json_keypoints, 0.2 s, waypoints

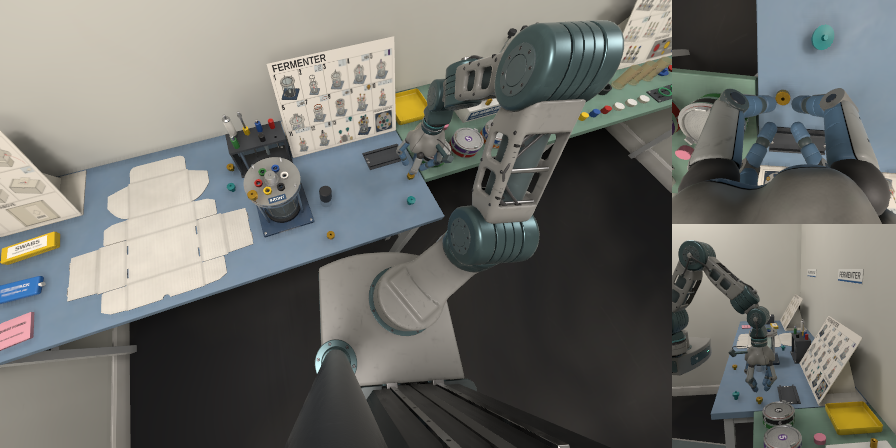R 497 -134 79, 0 0 -100, 41 91 0, 36, tips 0 -27 158, 27 0 157, 0 27 157, -28 0 158. Base. Camera -1 159 757, 40 -2 -92, -6 -100 0
{"arm": {"points": [497.3, -134.5, 198.5, 485.5, -159.8, 78.6, 508.1, -109.0, 78.5], "thumb": [0.0, -27.4, 157.7], "index": [27.3, 0.0, 156.9], "middle": [0.0, 27.2, 157.3], "ring": [-27.8, 0.0, 157.8]}, "base": [0.0, 0.0, 0.000]}

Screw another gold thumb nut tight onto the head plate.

{"arm": {"points": [493.1, -137.2, 169.4, 481.3, -162.6, 49.5, 504.0, -111.8, 49.4], "thumb": [0.0, -27.3, 157.7], "index": [27.9, 0.0, 157.0], "middle": [0.0, 26.4, 157.5], "ring": [-27.7, 0.0, 157.8]}}
